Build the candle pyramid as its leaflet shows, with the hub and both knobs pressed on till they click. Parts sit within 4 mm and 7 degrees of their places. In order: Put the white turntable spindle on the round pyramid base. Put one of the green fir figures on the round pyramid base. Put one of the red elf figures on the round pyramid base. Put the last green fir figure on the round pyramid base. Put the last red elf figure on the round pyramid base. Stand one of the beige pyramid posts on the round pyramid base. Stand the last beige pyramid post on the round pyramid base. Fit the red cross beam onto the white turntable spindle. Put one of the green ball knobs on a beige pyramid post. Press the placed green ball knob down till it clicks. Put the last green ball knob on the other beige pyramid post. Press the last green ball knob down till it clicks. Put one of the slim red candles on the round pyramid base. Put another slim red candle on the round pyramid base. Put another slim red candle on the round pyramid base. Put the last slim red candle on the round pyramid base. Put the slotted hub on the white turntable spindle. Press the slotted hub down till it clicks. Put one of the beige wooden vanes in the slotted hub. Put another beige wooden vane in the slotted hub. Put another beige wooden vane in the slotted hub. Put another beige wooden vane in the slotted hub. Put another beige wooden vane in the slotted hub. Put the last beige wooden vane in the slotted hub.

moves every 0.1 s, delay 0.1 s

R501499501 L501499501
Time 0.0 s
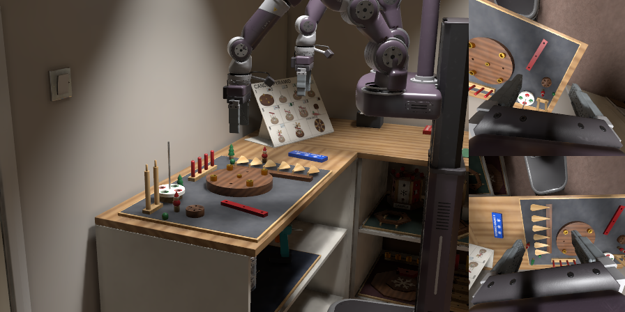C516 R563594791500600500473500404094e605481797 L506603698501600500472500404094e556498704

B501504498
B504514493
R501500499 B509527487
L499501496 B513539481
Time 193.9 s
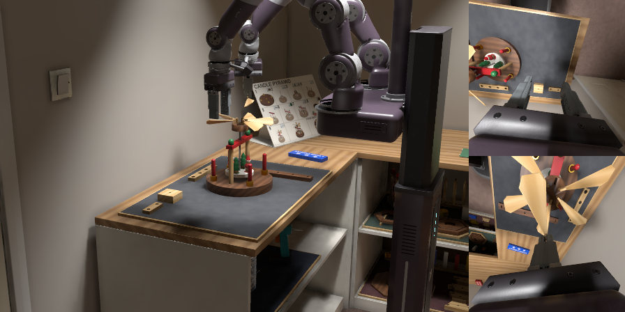C516 R512596786501598519400500503003e565495767 L491596707500600500451500413057e538490689

R485516459498526501500
R491524474499517501500
R497526489499507501500
R500520497
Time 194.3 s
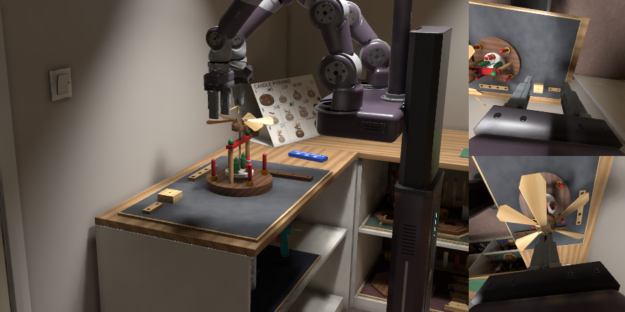C516 R506601769508598517408500539003e557502760 L491596706500600500451501413057e538490689

R501511500
R501504501
R502502500
hold
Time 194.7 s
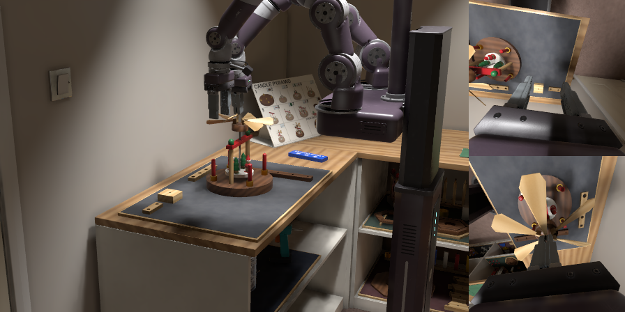C516 R505607768507598516409500541003e554505760 L491596707500600500451501413057e538490688

hold
hold
R501500500500501499500
R502501500
R502502500500501499500
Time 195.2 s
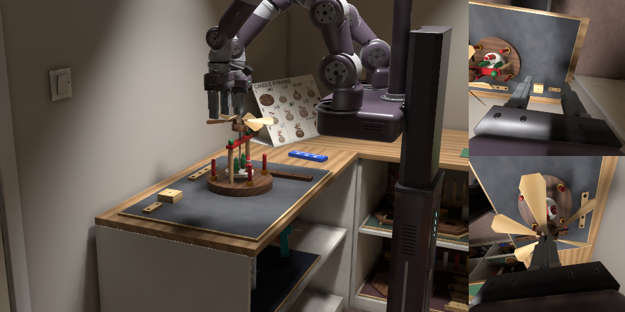C516 R505607768508598516409501541003e554506760 L491596707500600500451501413057e538490688

R502502500
R501502500
R501501500
R501501500
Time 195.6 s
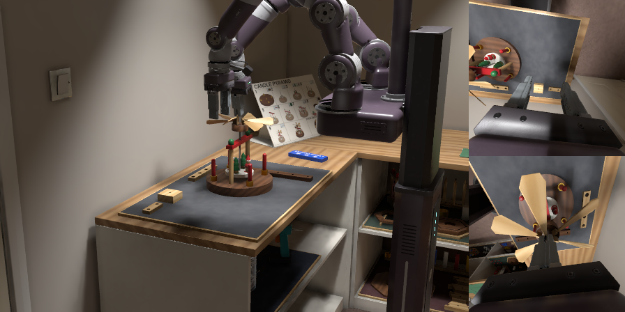C516 R506609768509598516409502542003e553507760 L491596707500600500451501413057e538490688

R502501500
R502501501
R501501501
R501501500
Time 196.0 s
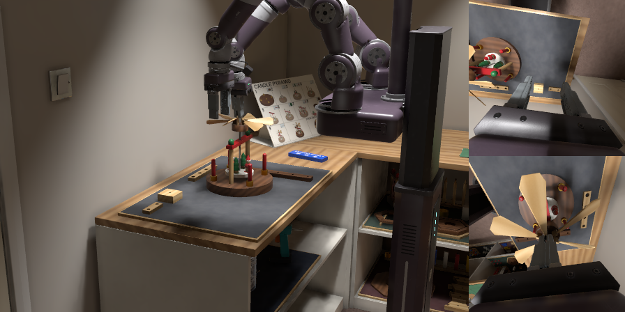C516 R506609768509598516409502542003e553507760 L491596707500600500451501413057e538490688

R501501500
R501501500
R501501500
R501502500
